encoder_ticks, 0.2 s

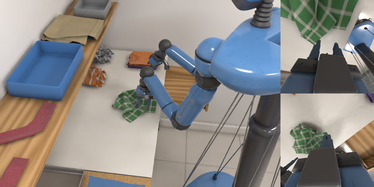R joints -16 32 81 3 -90 11, 671 -35 909, 36 15 -92, 12 -99 -11, 2. L joints -9 14 101 -3 -113 -43, 514 160 845, 4 4 -100, -77 -64 -5, 44. Torso joints 646. Base. Camera -553 1180 2083, 58 -54 -62, -67 -74 2
1865,2417,2966,2077,1020,2169,2,1950,2212,3192,2017,762,1561,44,646,0,0,2048

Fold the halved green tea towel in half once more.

1877,2418,2947,2075,1048,2253,0,1939,2223,3173,2022,766,1580,44,646,0,0,2048
